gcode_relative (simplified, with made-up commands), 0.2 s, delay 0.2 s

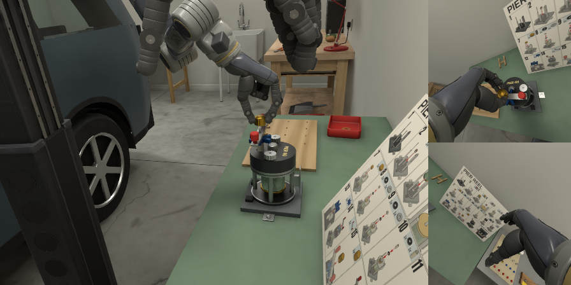R 369 -394 1247, 0 0 -100, 100 0 0, 96, tips 15 -12 123, 21 106 124, 4 106 125, -13 107 122, -28 104 102. L 414 -15 1055, 0 0 -100, -98 -22 0, 17, tips 15 -31 124, 24 -62 125, 6 -62 125, -10 -42 56, -22 -42 51. Base. Camera 387 -644 1288, -11 90 -42, 99 8 -8

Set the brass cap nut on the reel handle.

T2 G91 G1 X0.0 Y0.0 Z0.0 A0.0 B0.0 C0.0 S1.6
